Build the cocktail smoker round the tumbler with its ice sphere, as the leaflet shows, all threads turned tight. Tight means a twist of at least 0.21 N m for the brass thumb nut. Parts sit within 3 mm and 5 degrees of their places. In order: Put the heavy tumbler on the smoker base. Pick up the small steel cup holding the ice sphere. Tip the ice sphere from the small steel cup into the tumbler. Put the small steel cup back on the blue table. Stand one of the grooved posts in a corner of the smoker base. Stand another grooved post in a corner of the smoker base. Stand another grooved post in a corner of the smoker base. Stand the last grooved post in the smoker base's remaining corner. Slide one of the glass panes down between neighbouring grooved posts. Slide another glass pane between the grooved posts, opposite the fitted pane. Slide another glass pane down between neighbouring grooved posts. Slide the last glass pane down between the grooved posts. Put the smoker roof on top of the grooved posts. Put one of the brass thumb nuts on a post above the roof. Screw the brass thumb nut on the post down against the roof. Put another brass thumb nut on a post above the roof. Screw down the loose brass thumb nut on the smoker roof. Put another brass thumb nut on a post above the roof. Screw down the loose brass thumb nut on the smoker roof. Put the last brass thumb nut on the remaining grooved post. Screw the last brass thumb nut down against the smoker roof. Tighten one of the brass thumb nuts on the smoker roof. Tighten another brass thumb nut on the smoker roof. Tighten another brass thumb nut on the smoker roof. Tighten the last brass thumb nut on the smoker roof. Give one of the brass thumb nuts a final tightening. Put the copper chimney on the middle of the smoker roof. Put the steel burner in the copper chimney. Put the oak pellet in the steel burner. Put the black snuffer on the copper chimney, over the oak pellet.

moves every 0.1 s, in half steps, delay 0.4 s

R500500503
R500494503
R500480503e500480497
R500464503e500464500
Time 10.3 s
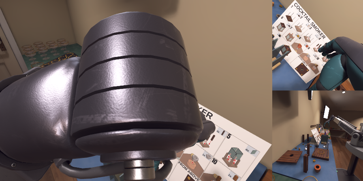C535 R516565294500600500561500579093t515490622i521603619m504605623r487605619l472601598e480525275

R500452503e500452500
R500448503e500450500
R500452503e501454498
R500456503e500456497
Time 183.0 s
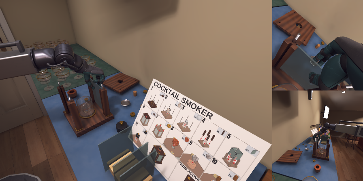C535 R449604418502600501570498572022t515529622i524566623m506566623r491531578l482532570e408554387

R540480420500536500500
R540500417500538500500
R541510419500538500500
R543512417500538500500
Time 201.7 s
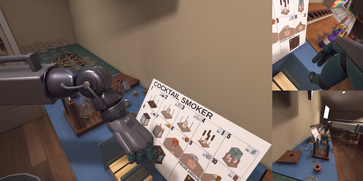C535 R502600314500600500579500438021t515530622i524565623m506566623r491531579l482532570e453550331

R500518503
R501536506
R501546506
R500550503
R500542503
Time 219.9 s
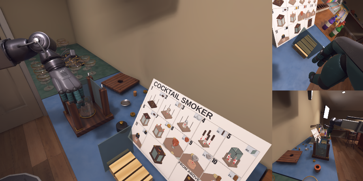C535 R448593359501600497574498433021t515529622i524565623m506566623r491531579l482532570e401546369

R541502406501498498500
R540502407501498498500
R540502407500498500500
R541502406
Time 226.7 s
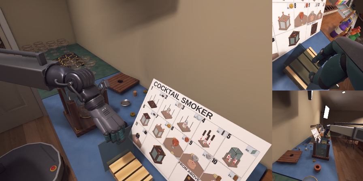C535 R482614341500600500579500439019t515531622i524564623m506565623r491531579l482532570e434562364

Rt500505500i500495499m500494500
Rt501505498i499498500m500497499
Rt502516493i498493498m500493496r500499496l501500498
Rt503526486i497487496m499489493l502499496
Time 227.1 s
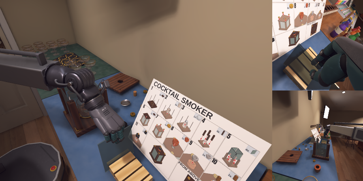C535 R482613341500600500579500439005t515537622i524557622m506557623r491531579l482532570e434562363

R499496502t504528484i497485494m499488492r501499496
R498478503t503528485i497484494m499488493r501499496l502500496
R499454504r500499496l502500496
R499430504r500499496
R497414508r500499496l501499496
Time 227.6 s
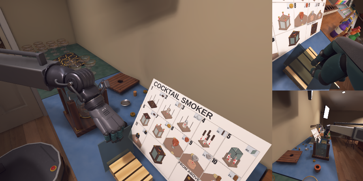C535 R482614341500600500579500438000t516540622i524556621m506552622r491531576l482531568e434562363

R487408520
R476410535i495489496m501486493r500499496l500500497
R464420551r500499496l500500498
R456434565
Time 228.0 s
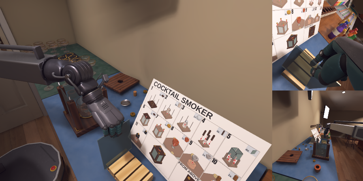C535 R482603341500600500579500438000t515540622i525553621m504553622r492529572l484531563e433551364

R450444573i497488495m498487493r500500496l500500498
R448450576
R448452579
R448450576r500500497l500501499
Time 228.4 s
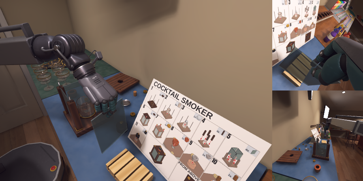C535 R476585349500600500579500439000t515540622i523553621m507553622r492528568l483530559e426536373

R448450576
R447450577
R447452577
R451454575
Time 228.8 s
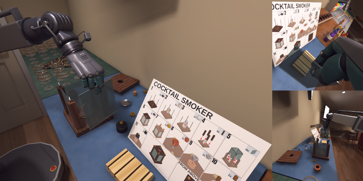C535 R464574365500600499579499439000t516540622i522553621m509552622r492528566l483530557e414528387

R453454572
R459462561
R471486546
R484508528
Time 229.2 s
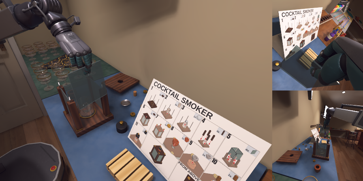C535 R453563380501600499579499439000t516540622i522553621m509552622r492528564l483531556e403519401

R495512514m496486492r500501498l501500501
R501504506
hold
hold
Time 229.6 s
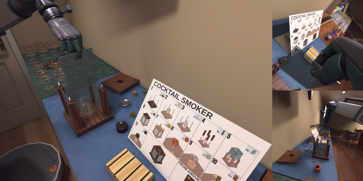C535 R445558392500600499579499439000t516540622i522554621m508552622r492528564l483531556e396517409

R503502500502508501500
R504506498500516503500
R507514498499518504500
R507522498500518503500
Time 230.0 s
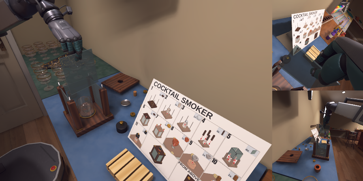C535 R444559393500600500579500439000t516540622i522554621m508552622r493529564l483531556e396517409

R506526499500512503500t502528485i499488496
R502524501
R500512503
Ri498490496m497486491
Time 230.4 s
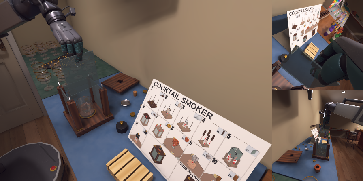C535 R445562392498600500572502430000t516540622i522554621m508552622r493529564l483531556e400519410

hold
hold
R500498503498504499500m499487493
R502500501497508500500
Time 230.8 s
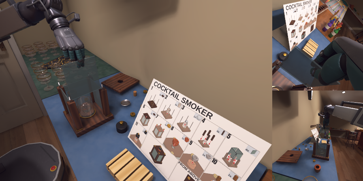C535 R446566391497600501569503428000t516540622i523553621m508552622r493529564l483531556e401522410

R502500501497506500500
hold
hold
hold
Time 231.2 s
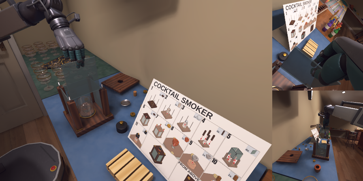C535 R446566391497600500568502426000t515540622i523553621m506552622r493529564l483531556e402522411

hold
R501500506500502500500
R501502508
R502502507
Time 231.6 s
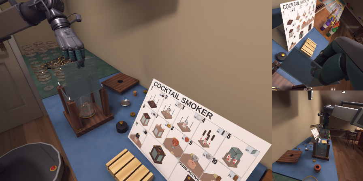C535 R446566391497600499566501425000t515540622i523553621m507553622r493529564l483531556e402522411

R502502504
R500504503t501528485i498491497m498486492
R500506503
R500506503
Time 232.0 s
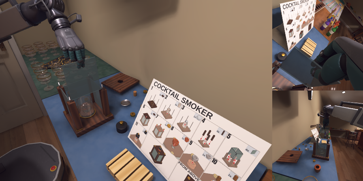C535 R446567392497600499566501425000t515540622i523553621m507553622r493529564l483531556e402523412

R500506503
R500506503
R500506503
hold
